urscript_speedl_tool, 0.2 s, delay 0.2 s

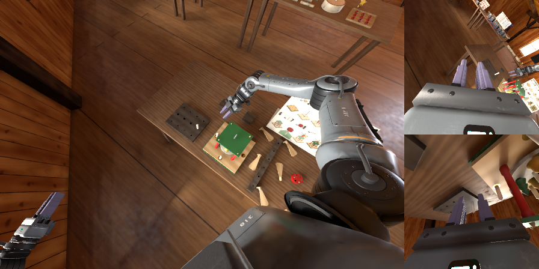R 140 755 432, -47 86 -19, 37 -1 -93, 30. L -555 564 -34, 8 31 95, 88 -47 8, 24. Base. Head -35 69. Camera 873, 0 93 36, 100 0 0

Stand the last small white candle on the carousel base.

speedl(in_tool([-0.206, 0.013, 0.107, 0.17, 0.00, 0.34]), a=5) # right
rq_move(174) # right
speedl(in_tool([0.000, 0.000, 0.000, 0.00, 0.00, 0.00]), a=5) # left
rq_move(190) # left
set_base([0.000, 0.000, 0.00])
set_head([0.00, 0.00])
